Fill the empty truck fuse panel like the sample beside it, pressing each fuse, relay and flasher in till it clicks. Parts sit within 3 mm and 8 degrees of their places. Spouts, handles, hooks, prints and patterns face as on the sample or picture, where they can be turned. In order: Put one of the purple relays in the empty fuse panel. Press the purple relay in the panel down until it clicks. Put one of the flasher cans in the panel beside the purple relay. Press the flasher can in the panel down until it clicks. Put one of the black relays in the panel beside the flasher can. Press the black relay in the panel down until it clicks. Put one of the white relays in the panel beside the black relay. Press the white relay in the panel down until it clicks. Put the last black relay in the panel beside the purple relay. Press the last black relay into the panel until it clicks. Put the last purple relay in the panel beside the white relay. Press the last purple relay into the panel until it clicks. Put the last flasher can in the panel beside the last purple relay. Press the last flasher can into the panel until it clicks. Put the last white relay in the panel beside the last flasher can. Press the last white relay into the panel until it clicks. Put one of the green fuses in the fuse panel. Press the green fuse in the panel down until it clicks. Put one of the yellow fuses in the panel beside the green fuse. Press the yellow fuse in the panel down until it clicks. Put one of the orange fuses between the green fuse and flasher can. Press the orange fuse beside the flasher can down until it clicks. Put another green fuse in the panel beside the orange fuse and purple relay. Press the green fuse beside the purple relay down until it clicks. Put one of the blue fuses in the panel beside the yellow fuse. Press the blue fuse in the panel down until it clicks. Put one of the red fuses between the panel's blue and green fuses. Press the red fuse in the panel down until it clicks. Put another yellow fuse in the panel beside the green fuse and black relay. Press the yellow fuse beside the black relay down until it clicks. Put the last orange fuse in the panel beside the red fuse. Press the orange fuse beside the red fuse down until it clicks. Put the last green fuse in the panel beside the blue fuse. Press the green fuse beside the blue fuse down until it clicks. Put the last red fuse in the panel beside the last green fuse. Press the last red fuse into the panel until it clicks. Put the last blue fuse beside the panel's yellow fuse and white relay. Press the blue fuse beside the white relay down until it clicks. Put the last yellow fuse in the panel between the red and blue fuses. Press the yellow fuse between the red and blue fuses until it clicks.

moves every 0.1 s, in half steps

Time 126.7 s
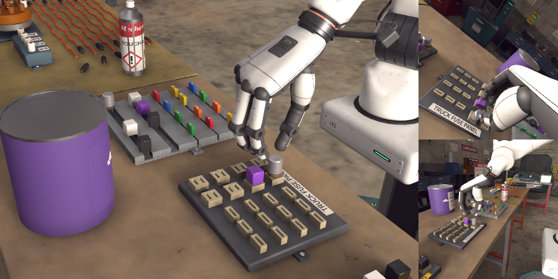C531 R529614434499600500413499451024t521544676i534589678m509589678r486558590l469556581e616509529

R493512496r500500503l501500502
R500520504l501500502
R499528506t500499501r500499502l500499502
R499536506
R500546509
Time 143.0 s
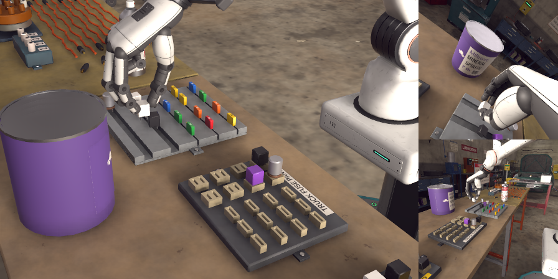C531 R475611468500600501411501454016t522549676i533587677m509586677r486559581l469559573e594512519

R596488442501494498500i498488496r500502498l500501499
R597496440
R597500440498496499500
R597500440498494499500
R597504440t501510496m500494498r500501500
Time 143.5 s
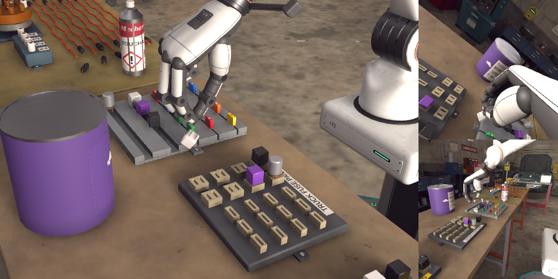C531 R500610452499600502413500451000t522564671i532578674m508577673r486560579l469560572e610509524

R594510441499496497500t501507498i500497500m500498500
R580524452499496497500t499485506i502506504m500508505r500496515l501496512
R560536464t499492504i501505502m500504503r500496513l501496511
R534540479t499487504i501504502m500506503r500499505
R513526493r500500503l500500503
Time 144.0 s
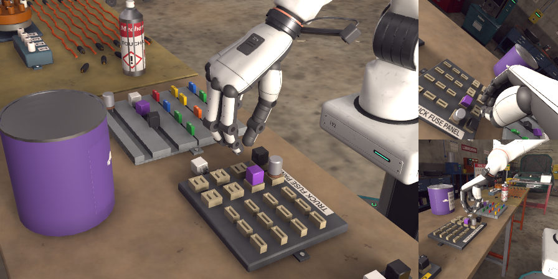C531 R519616441499600502414500449007t522554675i533583677m509582677r486557591l469556583e614509526

Rl501500502
hold
R501498503500500500500i500501500m500501500
R495490504t500494500i500506500m500506500
R486478509500502500500t500491500i500509500m500509500
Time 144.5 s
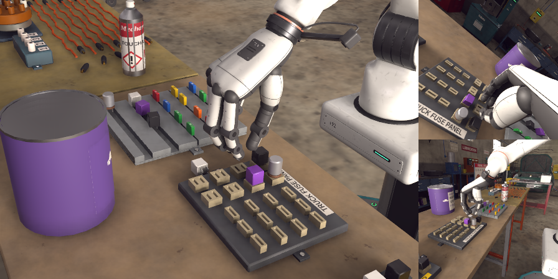C531 R519617441500600502414501449017t521548676i534586678m509586678r486557594l470556585e613509526

R464472522
R438474540499502502500
R427482548
R429490544500502500500
R440494536500502500500
